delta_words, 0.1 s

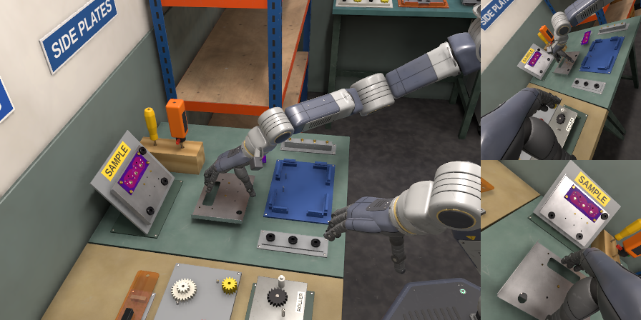R -71 805 865, -3 100 -2, -98 -3 21, 96, tips 15 -12 123, 21 106 124, 4 106 125, -13 107 122, -28 104 102. L 187 611 501, 0 100 0, 67 0 -74, 96, tips 15 12 123, 21 -106 124, 4 -106 125, -13 -107 122, -28 -104 102. Base. Camera 864, -3 63 78, 100 6 0

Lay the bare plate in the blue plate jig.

R down 8t500500500i500500500 L right 0 B500500500
